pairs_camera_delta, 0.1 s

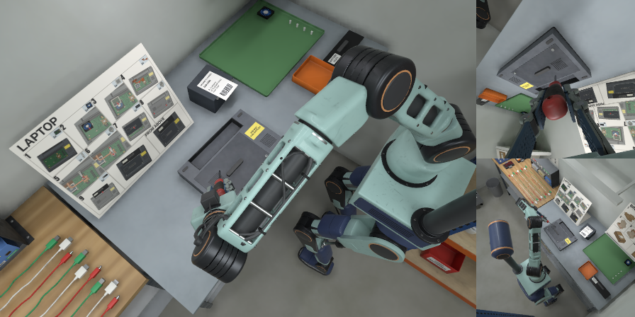R -46 76 750, -6 -26 96, -90 43 6, 31. Base. Camera 884, 0 -45 -89

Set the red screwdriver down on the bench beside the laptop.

position x=-5 y=+36 z=+28 rotation rx=+16.4 ry=-16.0 rz=+4.9 grip=-31 | base forward=+0 left=+0 turn_left=+0.0
